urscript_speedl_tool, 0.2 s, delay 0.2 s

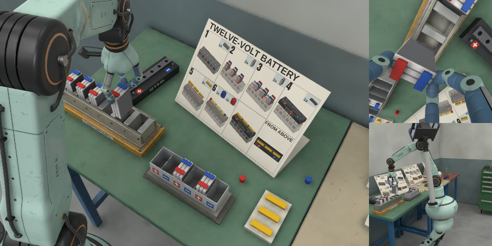R -160 727 663, 0 100 1, 56 -1 83, 35, tips 0 -59 146, 6 7 144, -5 6 144. Base. Camera 938, 0 80 59, 100 -1 0

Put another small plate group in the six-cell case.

speedl(in_tool([-0.254, -0.067, 0.016, 0.00, 0.00, 0.00]), a=5)
rq_move(219)
set_thumb([0.000, 0.000, 0.000])
set_index([0.005, -0.006, 0.005])
set_middle([-0.005, -0.001, 0.005])
set_base([0.000, 0.000, 0.00])
